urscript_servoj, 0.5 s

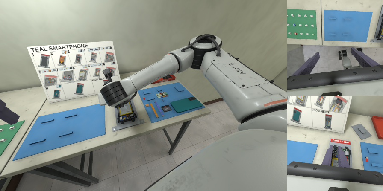R joints 101 25 -107 115 -131 85 -73, 546 -98 43, 70 -12 -70, -18 -98 0, 19. L joints -34 136 55 99 128 -92 44, 418 249 208, 0 0 -100, 0 -100 0, 128. Torso joints 290. Head -28 42. Camera 144 -40 406, 65 -35 -67, -48 -88 0
servoj([1.7617, 0.4351, -1.8695, 2.0040, -2.2861, 1.4789, -1.2798]) # right
rq_move(217) # right
servoj([-0.5974, 2.3740, 0.9529, 1.7347, 2.2274, -1.6132, 0.7669]) # left
rq_move(0) # left
set_torso([0.290])
set_head([-0.4971, 0.7333])

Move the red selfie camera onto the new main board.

servoj([1.8159, 0.5021, -1.8214, 2.0340, -2.2022, 1.4858, -1.3282]) # right
